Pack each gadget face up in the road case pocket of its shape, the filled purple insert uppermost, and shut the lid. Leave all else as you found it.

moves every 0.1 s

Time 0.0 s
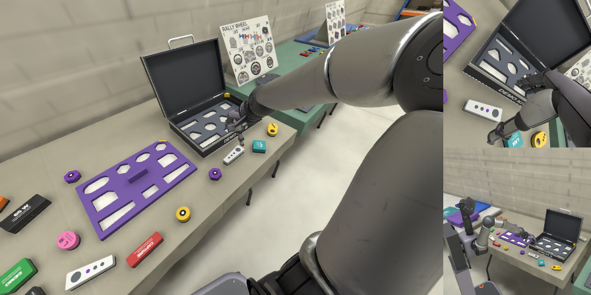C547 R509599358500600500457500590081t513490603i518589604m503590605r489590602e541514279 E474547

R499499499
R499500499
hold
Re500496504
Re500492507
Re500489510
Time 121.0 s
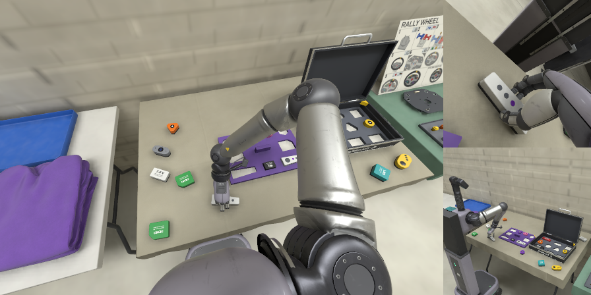C557 R501664296500600500499500400027t512519604i520558605m505559605r492534550e545564317 E486557

R508479511500497500500
R517478525500492500500
R527481540500487500500t502517496r500501499
R533488550500484500500
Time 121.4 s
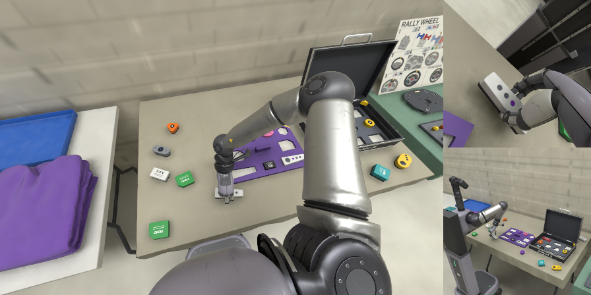C557 R504658301499600500504500400027t512519604i520558605m505559605r492534549e549559315 E486557

R536494553500483500500
R536498553500483500500
R531502546500485499500t501516496r500501499
R524505535500488499500
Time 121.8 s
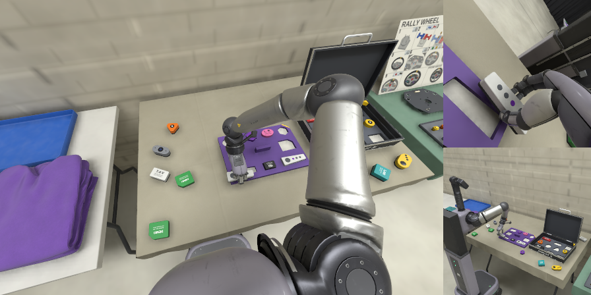C557 R517656319499600500524500403027t513519604i520558605m505559605r492535548e552560314 E486557

R515506522
hold
hold
R500500500501499500500
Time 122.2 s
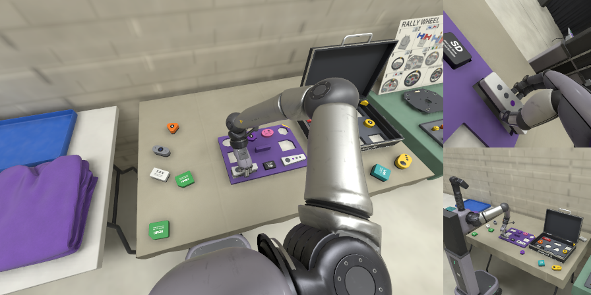C557 R521658325499600499530500405027t513519604i520558605m505559605r492536547e552562315 E486557

hold
hold
R499504500500500500500
R499509500499500500500
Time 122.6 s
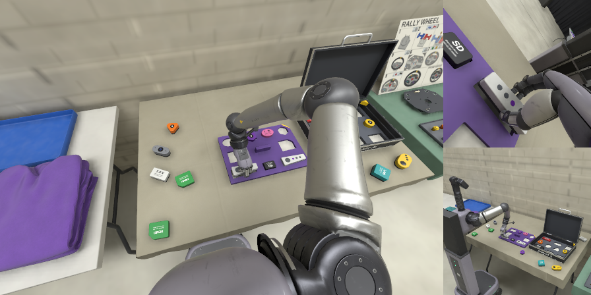C557 R521658325499600500531500405027t513519604i520558605m505559605r492536547e552562315 E486557

R499512500
R499512499
R499509499
hold
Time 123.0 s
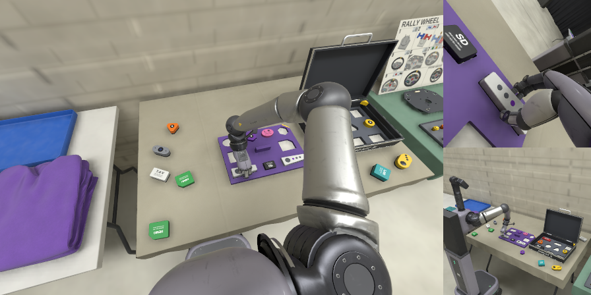C557 R521662325499600499531499405027t513519604i520558605m505559605r492536547e550565316 E486557

hold
hold
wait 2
Rt500512497i499494499m500494498
Rt500504499i500498499m500498499
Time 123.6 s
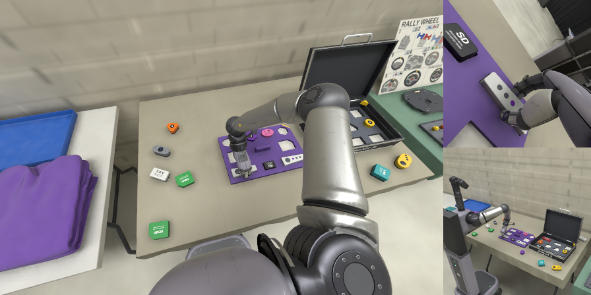C557 R521663325499600499531499405027t513519604i520559605m505559605r492536547e550566316 E486557

Rt500499500i500501500m500501500
Rt500498500i500502500m500502500
Rt500497500i500503500m500503500
Rt500496500i500504500m500504500
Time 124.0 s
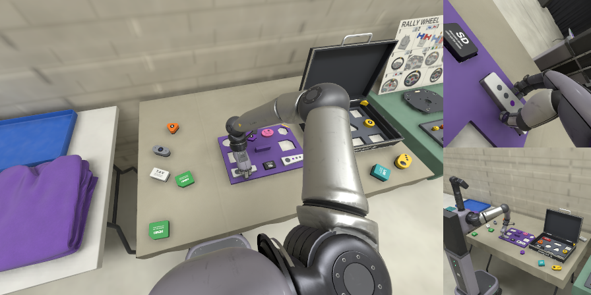C557 R521663325499600499531499405031t512517604i520560605m505561605r492536547e550566316 E486557

Rt500487500i500512500m500512500r500499504
Rt500486500i500514500m500514500r500498505
Rr500498505
Rt500495500m500506500r500499505
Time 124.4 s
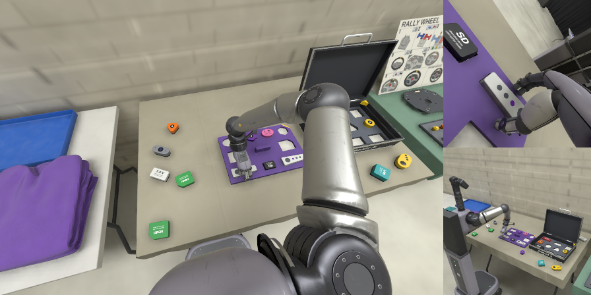C557 R521663325499600499531499405058t512504604i520574605m505574605r492534552e550566316 E486557

Ri500502500
hold
hold
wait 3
R500498499
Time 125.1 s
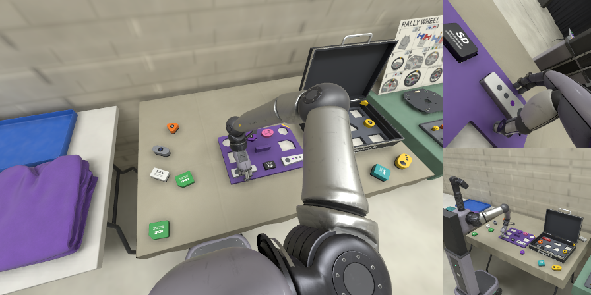C557 R521663325499600499531499405062t512502604i520576605m505576605r492533555e550566316 E486557

R500491499
R499484499
R496482500500499500500
R491485501500498500500
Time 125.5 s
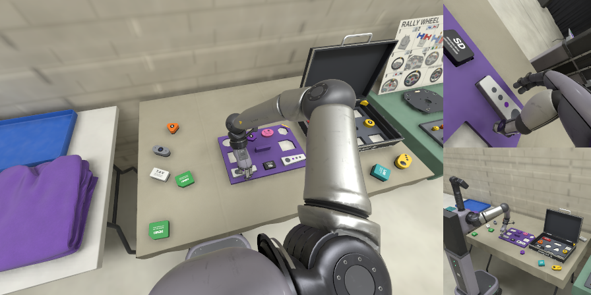C557 R521659325499600499531500405062t512502604i520576605m505576605r492533555e551563315 E486557

R475487504500493500500
R460488507501489499500
R456491508501488499500
R461494506501490499500
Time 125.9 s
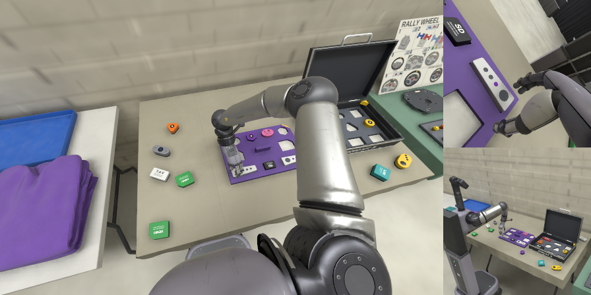C557 R511656327500600500540500408062t512502604i520576605m505576605r492533555e543563317 E486557

R475497503
hold
R496499500500499500500
R499500499500499500500
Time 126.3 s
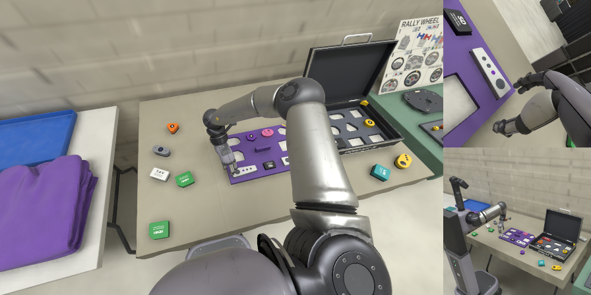C557 R505655328500600500545500411062t512502604i520576605m505576605r492533555e538564317 E486557

hold
hold
B500504500
B500514500
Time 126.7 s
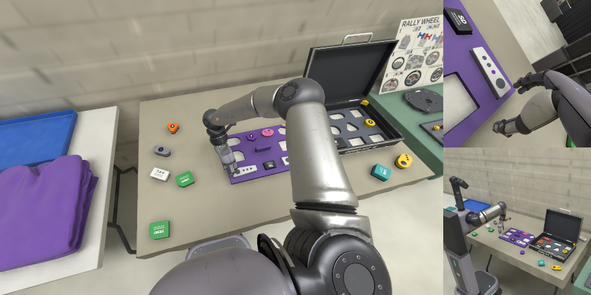C557 R505655328500600500545500411062t512502604i520576605m505576605r492533555e537564317 E486557

B500529500
B500543500
B499553499
B499559499
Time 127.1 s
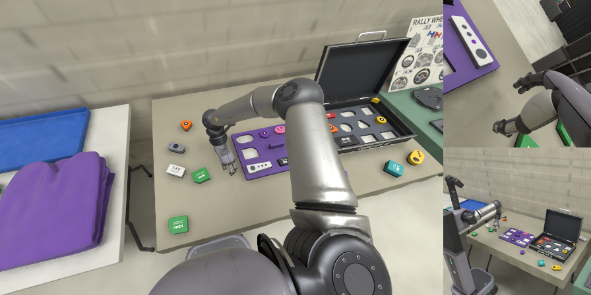C557 R505655328500600500545500411062t512502604i520576605m505576605r492533555e540564318 E486557

B499559500
B500554500
B500544500
B500532499
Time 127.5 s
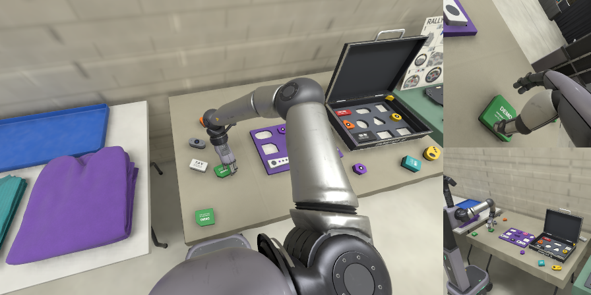C557 R506655328500600500545500411062t512502604i520576605m505576605r492533555e541564318 E486557

B500517500
hold
hold
hold
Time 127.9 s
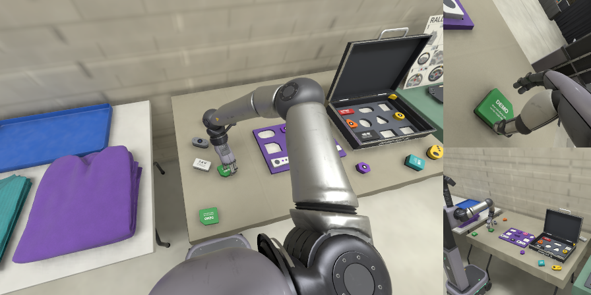C557 R505655328500600500545500411062t512502604i520576605m505576605r492533555e538564317 E486557

R499499499
hold
hold
hold
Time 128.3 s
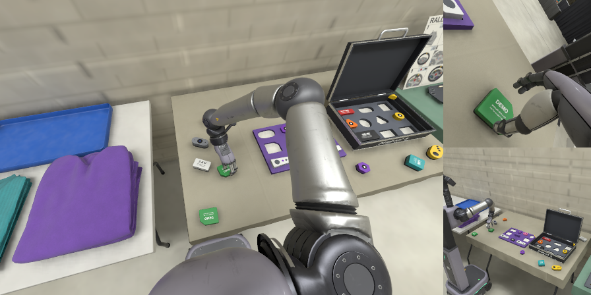C557 R505655328500600500545500411062t512502604i520576605m505576605r492533555e538564317 E486557

R499501499
R497509498t500497500i500503500m500503500
R495519498
R495526498500501500500
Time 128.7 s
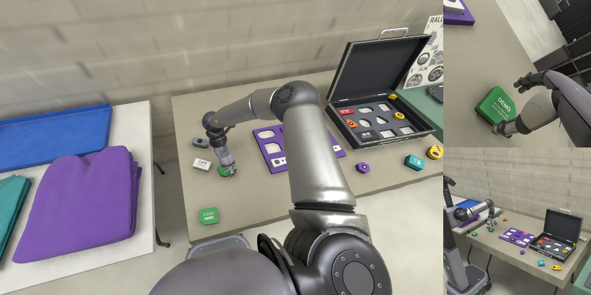C557 R504659328500600500545500411066t512500604i520579605m505579605r492533555e537565318 E486557

R497526498
R498519498
hold
hold
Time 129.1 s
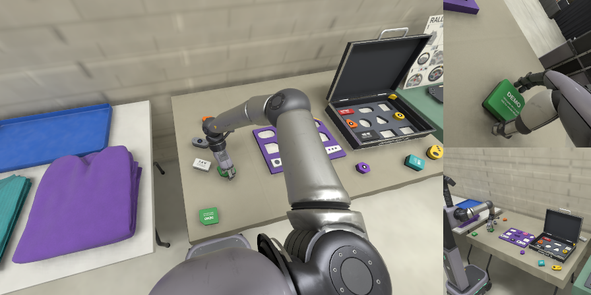C557 R504665328500600500545500410067t512499604i520579605m505579605r492533555e534571318 E486557

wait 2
Rt500505500i500495500m500496500
Ri500494500m500495500
Rt500505500
Rt500505500i500494500m500495500
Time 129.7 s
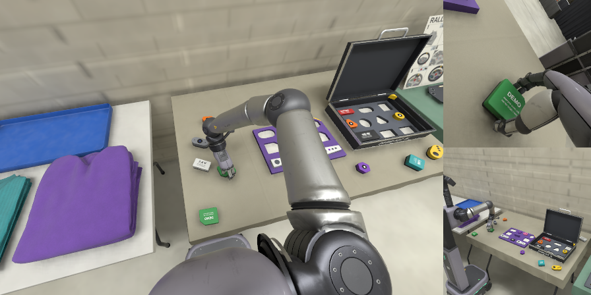C557 R504665328500600500545500411059t512503604i520574605m505575605r492533555e534571318 E486557

Rt500505500i500495500m500495500
Rt500505500i500495500m500495500
Rt501500500i500499500m500495500
Rt500501500m500499500
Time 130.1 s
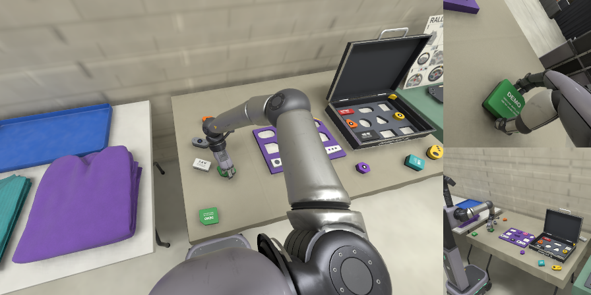C557 R504665328500600500545500410052t512506604i520570605m505570606r492533555e535571318 E486557

Rt500508500i500496500m500497499
Rt500516499i499493500m500495499r500500498
Rt501520498i499491499m500492498
Rt501518498r500500497
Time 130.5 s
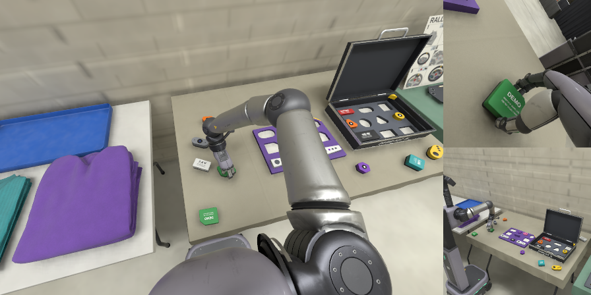C557 R504665328500600500545500410049t512508604i520570605m505570605r492533553e535571318 E486557

Rt501518498i500490499m500491498
Rr500500498
Rr500500498
Rr500500498
R500497500
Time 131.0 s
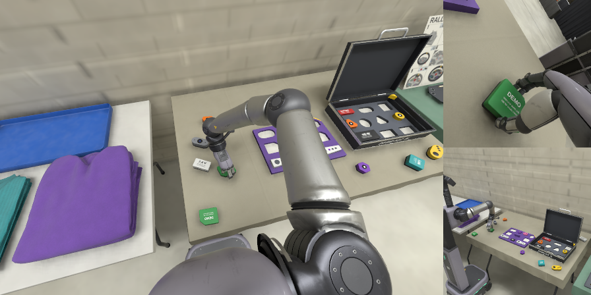C557 R504665328500600500545500410049t512508604i520569605m505570605r492534550e535571318 E486557

R500487500500499500500r500500498
R502475501500495500500
R509469504500485500500
R516470508500473500500r500501499
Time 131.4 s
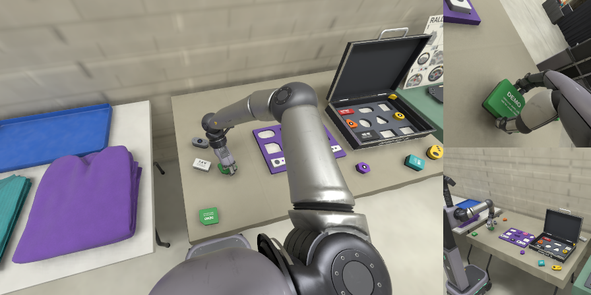C557 R505658329500600500553500415049t512508604i520569605m505570605r492534549e536566318 E486557

R522478511500465500500
R525487512500460500500
R526494513500459499500
R527498513501458499500t502519498r500501499
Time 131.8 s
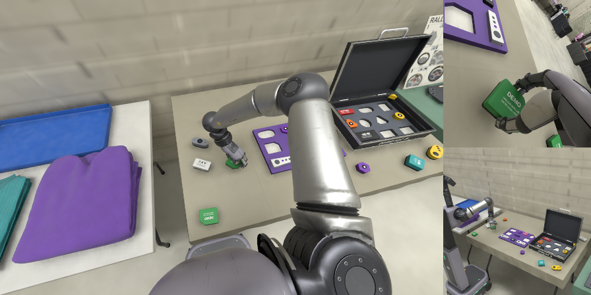C557 R513654333500600500584500446049t512508604i520569605m505570605r492535548e538560317 E486557

R526498513501458499500
R526499513500458499500
R526499513500458500500
R526499513500458500500
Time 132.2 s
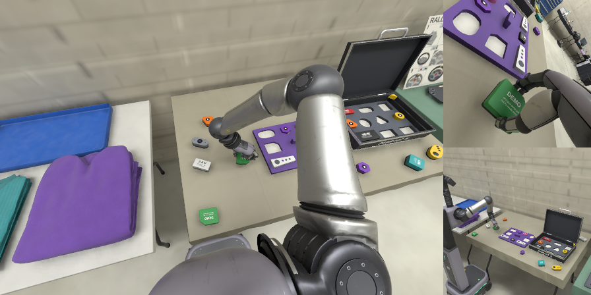C557 R522654338500600500600500490049t513508605i520569605m505569605r492535547e541556315 E486557

R526499512500458500500
R526499512500458499500
R526499512500459499500
R526499513501459500500e521484489
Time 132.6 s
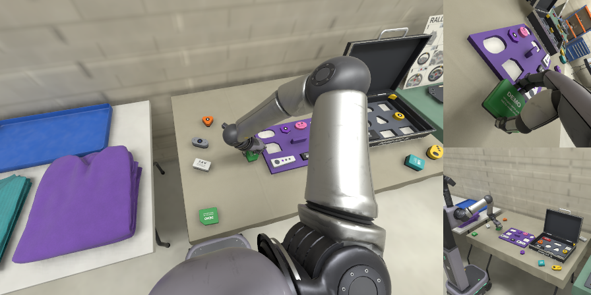C557 R531654342500600500593500537049t513508605i520569605m505569605r492535547e547551313 E486557

R526499513500458500500e524484488
R526498512500458500500e527486486
R525498512500458500500e531489485
R525499512501458500500e534492483
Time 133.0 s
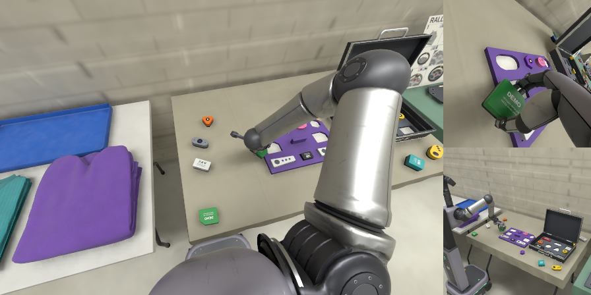C557 R539654346500600500570500572049t513508605i520569605m505569605r492535547e556546308 E486557

R525499513501458500500e537495482
R526499513501458499500e538498480
R526499512500458499500e540501478
R526500512500458500500e540506477
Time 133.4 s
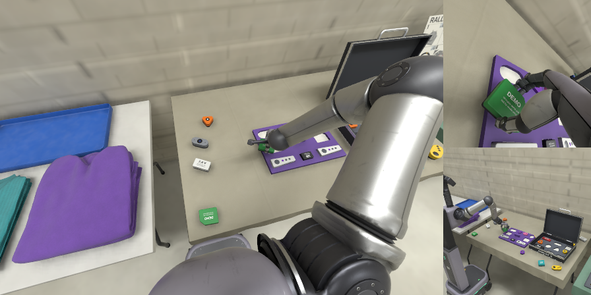C557 R547654351500600500529500596049t513508605i520569605m505569605r492535547e568545302 E486557

R526501512500459500500e540511477
R525505511501461500500
R520511508501469499500
R514515505500479499500
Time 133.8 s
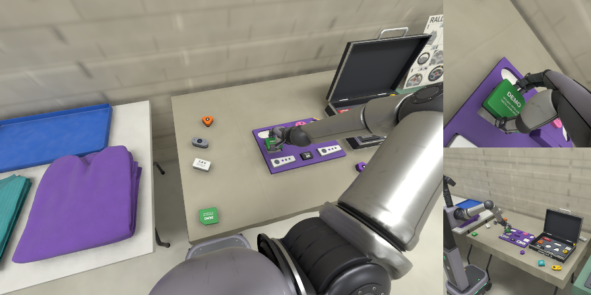C557 R556656355500600501482499598049t513508605i520569605m505569605r492535547e580550295 E486557

R508512503500488500500
R503507501
hold
hold
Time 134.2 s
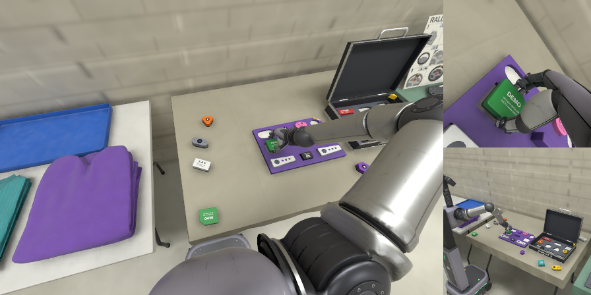C557 R557659355500600500475499597049t513508605i520569605m505569605r492535547e583554294 E486557

hold
R499504501
R499508501
R499511501
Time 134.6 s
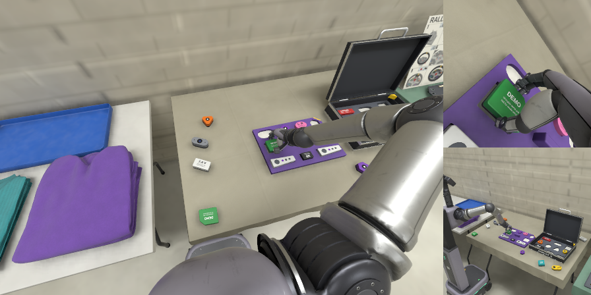C557 R557660356500600500475499597049t513508605i520569605m505569605r492535547e583555295 E486557

R499511500
R500508500500501500500
hold
hold
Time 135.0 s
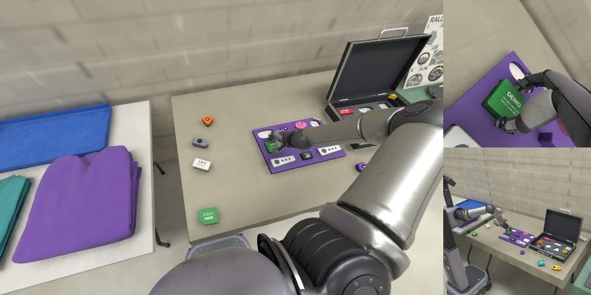C557 R557663356500600500476499597049t513508605i520569605m505569605r492535547e584558296 E486557

R499499499
hold
hold
Rt501509500i499495500m500496500
Rt500501500i500499500m500499500
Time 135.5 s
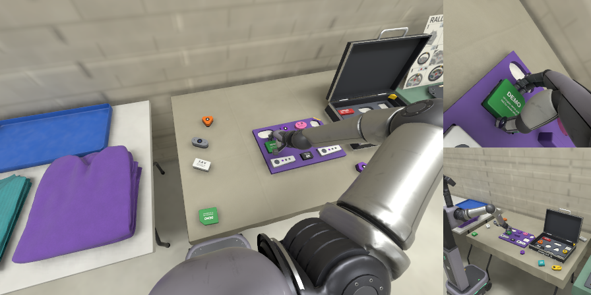C557 R557663356500600500476500597049t513508605i520569605m505569605r492535547e584558296 E486557

Rt500499500i500502500m500502500
Rt500498500i500503500m500503500
Rt500497500i500504500m500504500
Rt500493500i500507500m500507500r500499502
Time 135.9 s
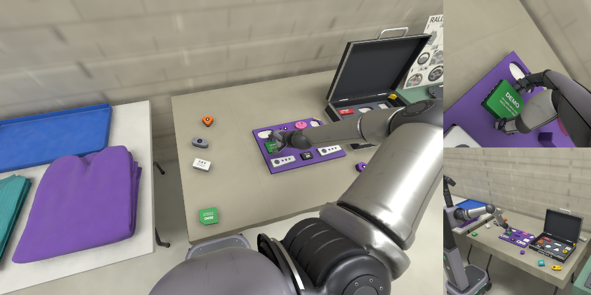C557 R557663356500600500476499597054t513505605i520572605m505572605r492535547e584558296 E486557

Rt500495500r500499504
Rm500504500r500499506
hold
Rr500500504
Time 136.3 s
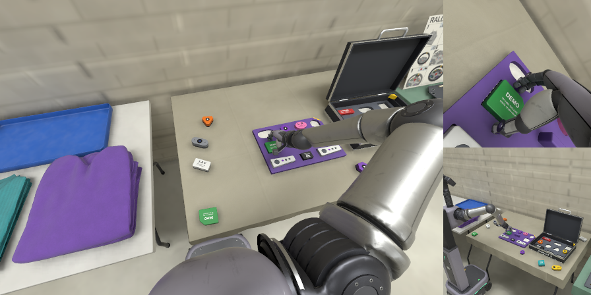C557 R557663356500600500476499597065t513500605i520578605m505578605r492534553e584558296 E486557

hold
Rr500500502
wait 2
R499496500
R499489500
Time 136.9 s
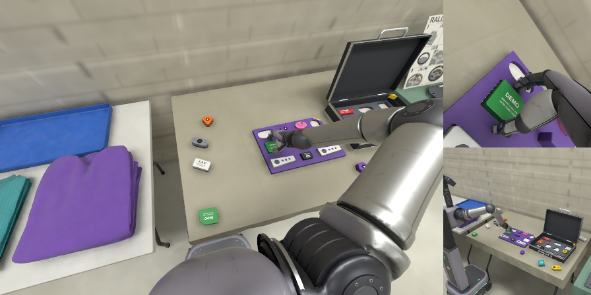C557 R557662356500600500476499597066t513500605i520578605m505578605r492534555e584558296 E486557

R497484500
R493483500500501500500
R479484500500504500500
R458484502500507500500
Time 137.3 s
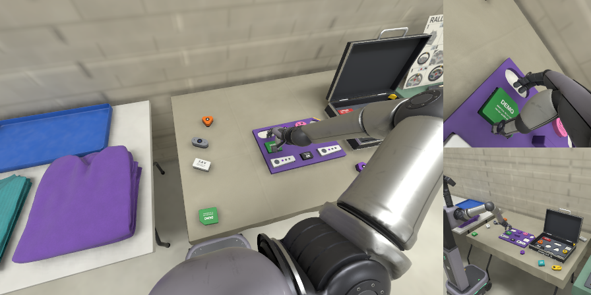C557 R555658356499600500477499597066t513500605i520578605m505578605r492534555e581553296 E486557

R439485504500511499500
R426490505500513499500
R421495504500514499500e428488533
R419498504500515500500e425494528
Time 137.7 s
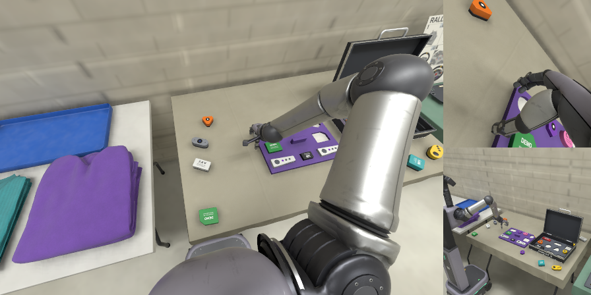C557 R531654358500600501493499600066t513500605i520578605m505578605r492534555e562546306 E486557

R419500503500515500500e422498521
R419500503500515500500e419500514
R418500503500515500500e419505508
R418499503500515500500e423509502
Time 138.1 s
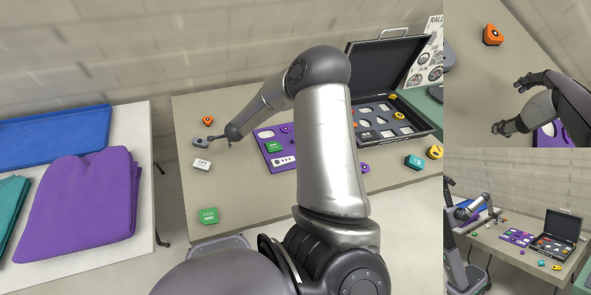C557 R508654360500600500508499600066t513500605i520578605m505578605r492534555e537546312 E486557

R419500503500515500500
R421501503500514501500
R430503501500513501500
R445506500500510501500
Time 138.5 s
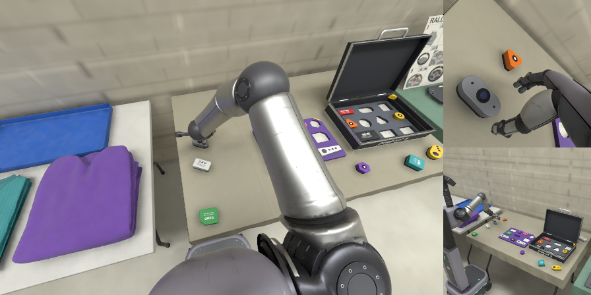C557 R481655362500600500525499597066t513500605i520578605m505578605r492534555e516552311 E486557

R464506499499507500500
hold
R493501500500501500500
hold
